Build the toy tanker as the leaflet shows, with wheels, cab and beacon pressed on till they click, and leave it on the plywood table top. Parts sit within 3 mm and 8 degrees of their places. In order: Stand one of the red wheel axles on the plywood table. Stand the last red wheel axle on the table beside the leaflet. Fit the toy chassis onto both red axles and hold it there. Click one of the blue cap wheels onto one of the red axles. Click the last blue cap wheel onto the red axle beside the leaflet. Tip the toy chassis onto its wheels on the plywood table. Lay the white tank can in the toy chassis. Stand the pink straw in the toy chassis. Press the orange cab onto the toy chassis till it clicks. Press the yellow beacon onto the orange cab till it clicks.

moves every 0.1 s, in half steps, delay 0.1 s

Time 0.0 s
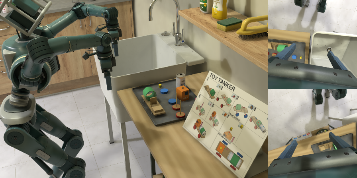C529 R456689610500600500482500598110e403623558 L461692706500600500482500598110e411646761

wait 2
R500500496500502500500
R501498487501504498500
R500498477501506498500
R498498471503508499500e479506481
R497498466504510498500e472508477
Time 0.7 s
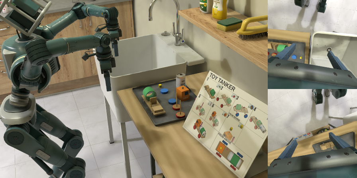C529 R456689607501600500485500599110e402624556 L461692706500600500482500598110e411646761

R496498459505512496500e469514470
R493500452506512497500e464522466
R491504451507512500500e463526465
R488508454509514501500e462532462
R485514454510514499500e461540459
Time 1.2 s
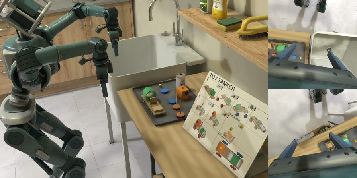C529 R454690594503600507498493600110e391630546 L461692706500600500482500598110e411647762

R483520458512512500500e461548459
R482526467515510502500e466554462
R482532476517508503500
R482538487517506503500
R483542502517502503500e487578470
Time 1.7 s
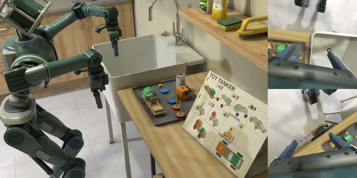C529 R449697585503598521507479597110e383646536 L461692706500600500482500598110e411646762

R487542515519496504500e496580475
R487542530519492504500e510584483
R488542544519488504500e516580488
R491540560517484503500e531578495
R492534569515478502500e542578503
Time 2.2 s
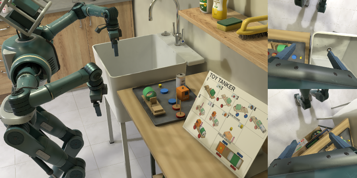C529 R446708594498593537500463593110e386667532 L461692706500600500482500598110e411647762

R493528577512474500500e553568512 Le500500500
R490522582510470499500e559554518
R488514590506466497500e568544526
R487512587502466497500e575534534
R485508582499466495500e575520538
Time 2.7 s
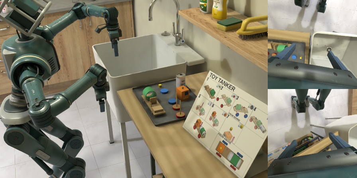C529 R444714616488590542475456586110e403681537 L461692706500600500482500598110e411647761

R481504577495464493500e572508539
R481500570492464491500e572496544
R480500562490466490500e568484546
R482500552487468486500e561478547
R482500543486470485500e555472548
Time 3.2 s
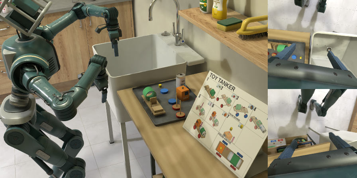C529 R439715634485594530445467577110e421680549 L461692706500600500482500598110e411647761

R484502535485472487500e548468544
R487502527484474488500e542462540
R489502519483476486500e535460539 Le501498498
R492500514485480487500e528464535
R494500510485484489500e523466532
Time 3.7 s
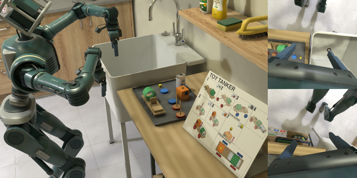C529 R436715640491599513426485566110e431672558 L461692706500600500482500598110e411646761

R496500507485486489500e519464527
R498502503487488490500e514470524
R499500502491490492500
R500500500494494494500e505482515
R500500500495496497500
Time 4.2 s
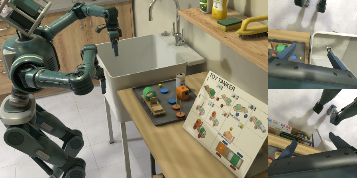C529 R435715642499600501419498558110e435664566 L461692706500600500482500598110e411647761

hold
hold
hold
hold
B504497497
B510492492
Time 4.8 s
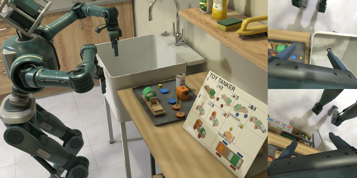C529 R436715641500600500418500557110e436662566 L461692706500600500482500598110e412646761

B517486485
B523481480
R501500498 B529476475
B534472471
B539468467
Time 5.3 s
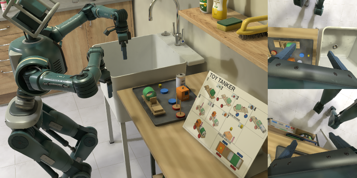C529 R448715626500600500423500564110e443662551 L479692688500600500490500599110e434646747

B542465464
B544463462
B545461461
B546461460
B545461461
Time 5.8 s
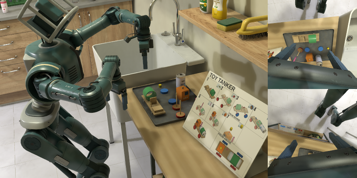C529 R468715596500600500433500574110e452662523 L507692653500600500504500600110e471646718

B544462462
B542464464
B538468467
B534472470
B529476475
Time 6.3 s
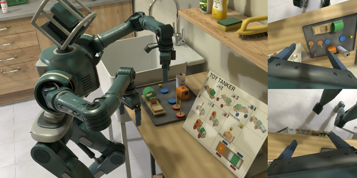C529 R483715566499600500443500582110e457662495 L529692618500600500517500599110e501646687

B523481480
B517485485
B511491490
hold
hold
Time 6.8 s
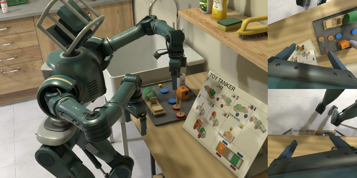C529 R487715554499600500447500585110e458662485 L535692603500600500522500598110e511646674

hold
hold
hold
hold
hold
L502512517500500500460
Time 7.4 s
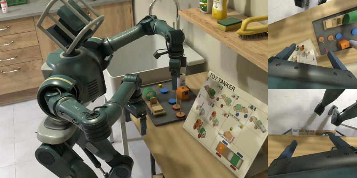C529 R487715554500600500447500585110e458662485 L535692604500600500521500598110e511646674

L504524537500498500460
L505536559500494500460
L506542573500494500460
L508546583500492500460
L508544590500492500460
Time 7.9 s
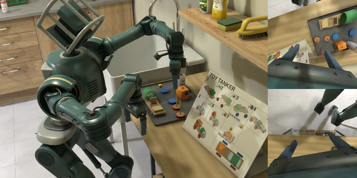C529 R487715554500600500447500585110e458662485 L536700617500600500518500598078e508652689

L508544590500490500460
L508548583500490500466e469524565
L507560571502492501500e472522553
L506566554502494501500
L502562529
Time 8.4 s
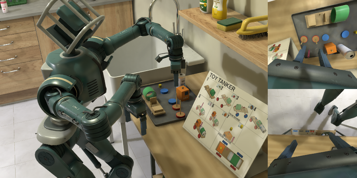C529 R487715554500600500447500585110e458663485 L538714639500600500510500600033e501660705

L501548510
L500528500
hold
hold
hold
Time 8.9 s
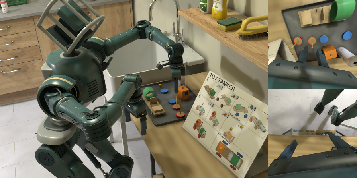C529 R487715554500600500447500585110e458662485 L538723641500600500509500600031e501662706

L500514500498500499500
L499530502
L499542502
L500542500500498500500
L500540500
